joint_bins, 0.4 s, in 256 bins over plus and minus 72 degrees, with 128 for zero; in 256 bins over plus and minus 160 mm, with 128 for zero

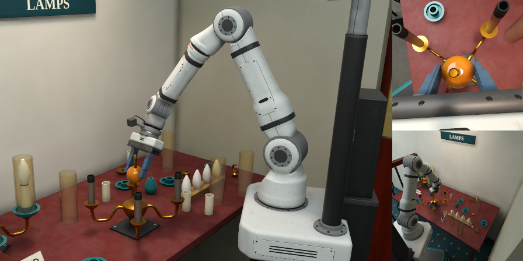R joints 14 23 123 51 38 64, 527 -4 202, 23 44 -87, 87 -50 -3, 55. Torso joints 517. Camera 92 1384 809, 16 -94 -30, -98 -18 4

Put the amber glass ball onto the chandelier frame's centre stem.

128 139 130 142 121 110 115 128
